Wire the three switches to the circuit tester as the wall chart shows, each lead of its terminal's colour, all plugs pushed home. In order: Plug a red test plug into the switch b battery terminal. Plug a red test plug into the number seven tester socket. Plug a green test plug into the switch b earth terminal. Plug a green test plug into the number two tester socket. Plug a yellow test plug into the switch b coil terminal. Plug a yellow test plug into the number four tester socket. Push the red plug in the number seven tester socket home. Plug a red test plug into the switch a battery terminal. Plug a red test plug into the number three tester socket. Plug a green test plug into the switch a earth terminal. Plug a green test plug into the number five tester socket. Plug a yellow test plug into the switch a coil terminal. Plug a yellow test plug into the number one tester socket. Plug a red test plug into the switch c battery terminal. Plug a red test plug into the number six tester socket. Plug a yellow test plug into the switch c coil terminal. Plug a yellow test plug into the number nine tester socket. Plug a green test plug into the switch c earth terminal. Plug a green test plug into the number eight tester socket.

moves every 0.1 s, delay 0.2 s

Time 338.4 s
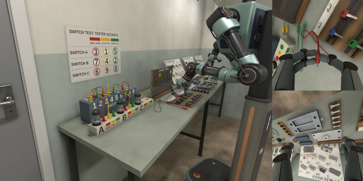C516 R667553618490589543421519442126t500425646i512574647m488574647e715550546 L568587517462585537588546484005t500512629i512490631m488490631e637533430

L501475516522514519500
L499471514524511520500
L497468511524508521500
L496465508525504522500
L497463504525500522500
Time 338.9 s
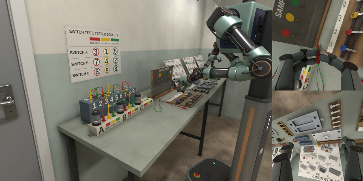C516 R667553618490589544421519442126t500425646i512574647m488574647e715550546 L568573527451548573560579488004t500512629i512491631m488490631e638524419

L499461498525497521500
L500457493525494521500
L496454483525490520500
L490453474524486517500
L483453466522482514500
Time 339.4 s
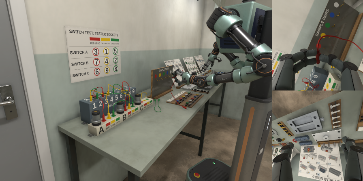C516 R667553618490589544421519442126t500425646i512574647m488574647e715550546 L566551527440491580525592529004t500512629i512491631m488491631e643523421

L478456462519479509500
L471459461516476503500
L465463465513475496500
L458469474510474492500
L455476484508474489500
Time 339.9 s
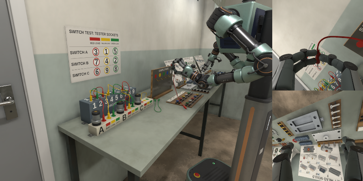C516 R667553617490589544421519442126t500425646i512574647m488574647e715550546 L554527507421458544493579561004t500512629i512491631m488490631e642523421

L453477494507473490500
L454475501507472493500
L458470506507471496500
L465468510506473498500
L471465513505473499500
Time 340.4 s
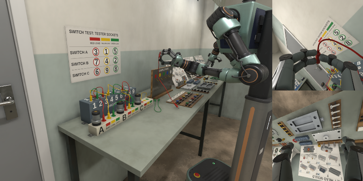C516 R667553618490589544421519442126t500425646i512574647m488574647e715550546 L528513501406468490469572562004t500512629i512491631m488491631e629543443

L477464515504473500500
L483464516504473501500
L488460520503472501500
L492458523503472500500
L497456528501473501500
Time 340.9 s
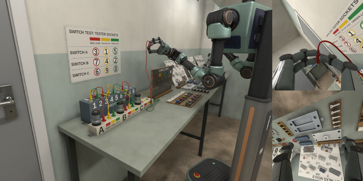C516 R667553618490589544421519442126t500425646i512574647m488574647e715550546 L517494509424470443441568544004t500512629i512491631m488491631e602550485

L503453532498473502500
L508457532494476504500
L510462529490481505500
L510471523488486506500
L508481516488491505500
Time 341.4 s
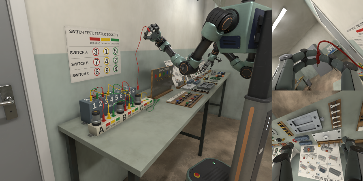C516 R667553618490589543421519442126t500425646i512574647m488574647e715550546 L519474524455464418426566511004t500512629i512491631m488491631e582533515

L505489508492495503500
L502495502
L501499499499500501500
hold
hold
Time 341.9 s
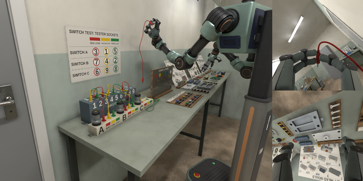C516 R667553618490589543421519442126t500425646i512574647m488574647e715550546 L522466530468450419421561494004t500512629i512491631m488491631e580531517

Lt500484489i500514491m500513492
L500499499
hold
hold
hold
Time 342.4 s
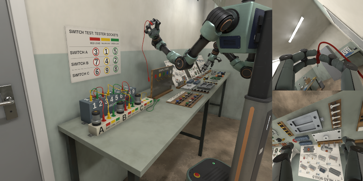C516 R667553618490589543421519442126t500425646i512574647m488574647e715550546 L522467530468450420421561493004t500512630i512491631m488491631e579531517

hold
hold
hold
hold
hold
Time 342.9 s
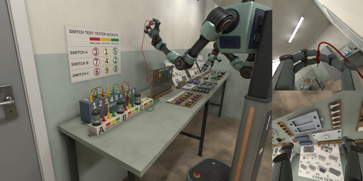C516 R667553618490589543421519442126t500425646i512574647m488574647e715550546 L522467530468450420421561493004t500512630i512491631m488491631e579531517

hold
hold
hold
hold
hold
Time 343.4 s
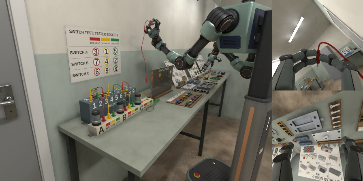C516 R667553618490589543421519442126t500425646i512574647m488574647e715550546 L522467530468450420421561493004t500512630i512491631m488491631e579531517

hold
hold
hold
hold
hold
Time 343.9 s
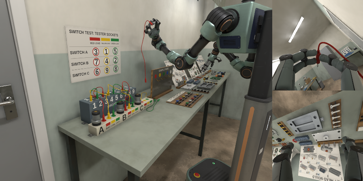C516 R667553618490589543421519442126t500425646i512574647m488574647e715550546 L522467530468450420421561493004t500512630i512491631m488491631e579531517

hold
hold
hold
hold
hold
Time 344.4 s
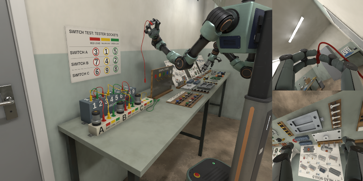C516 R667553618490589543421519442126t500425646i512574647m488574647e715550546 L522467530468450420421561493004t500512630i512491631m488491631e579531517

hold
hold
hold
hold
hold
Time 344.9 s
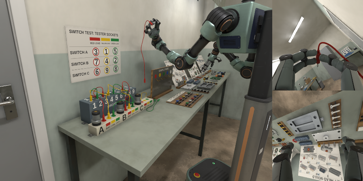C516 R667553618490589543421519442126t500425646i512574647m488574647e715550546 L522467530468450420421561493004t500512630i512491631m488491631e579531517

hold
hold
hold
hold
hold
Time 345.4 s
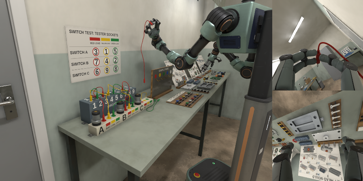C516 R667553618490589543421519442126t500425646i512574647m488574647e715550546 L522467530468450420421561493004t500512630i512491631m488491631e579531517

hold
hold
hold
hold
L506500491504499501500
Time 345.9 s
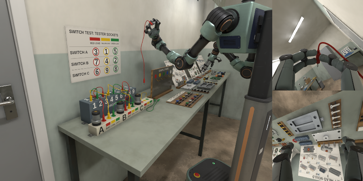C516 R667553618490589543421519442126t500425646i512574647m488574647e715550546 L522467530468450420421561493004t500512630i512491631m488491631e579531517

L512501483509498503500
L517502477512498505500
L520503473512497506500
L524504468512497507500
L527506464512497509500
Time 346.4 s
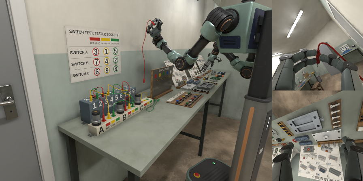C516 R667553618490589543421519442126t500425646i512574647m488574647e715550546 L528468522473461412418557500004t500512630i512491631m488491631e581532516

L529507463510497511500
L529508463507496512500
L529509463505497512500
L529511463503498512500
L529514462501499512500
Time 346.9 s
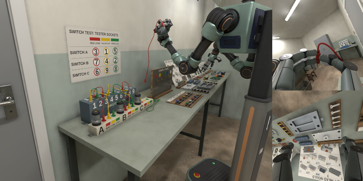C516 R667553618490589543421519442126t500425646i512574647m488574647e715550546 L543472502484472405408540504004t500512630i512491631m488491631e587540507

L529518461500501513500
L526526460498504513500
L521536461497508513500
L509547468495513510500
L496555477495517507500
